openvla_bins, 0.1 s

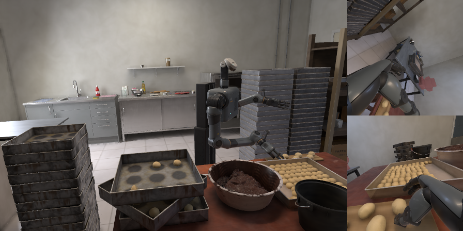R 771 296 1525, 73 68 -4, -19 16 -97, 68, tips 17 4 123, 27 89 125, 6 89 125, -13 41 66. L 920 -107 1750, 43 18 -88, -85 -23 -46, 96, tips 17 13 122, 29 -106 123, 6 -107 125, -18 -107 121. Base. Camera 722, -4 -97 -23

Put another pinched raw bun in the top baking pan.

131 133 129 128 128 128 181 128 128 128 128 128 128 128 128 128 128 128 128 128 128 128 128 128 128 255 128 128 128 128 128 128 128 128 128 128 128 128 128 128 128
